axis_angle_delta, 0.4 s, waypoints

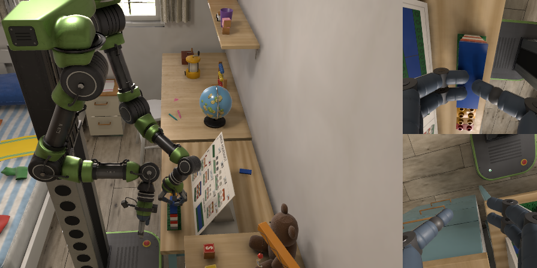R 200 -293 205, -12 0 -99, 13 99 -2, 45, tips 0 -31 145, 12 31 147, -12 30 146. L 317 -106 120, 0 0 -100, -100 2 0, 4, tips 0 11 129, 12 -10 130, -12 -10 130. Base. Camera 320 -1161 1305, 8 79 -61, 100 -9 2

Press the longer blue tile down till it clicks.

right position: -0.1 0.0 0.0; rotation: -0.99 0.10 0.04 0.1; gripper: 4.4; thumb: 0.0 0.0 0.0; index: 0.0 -0.1 0.0; middle: 0.0 0.1 0.0
left position: -0.1 0.1 -1.9; gripper: 0.6; thumb: 0.0 0.2 0.1; index: 0.0 -0.1 0.1; middle: 0.0 -0.1 0.1
base: 0.0 0.0 0.0
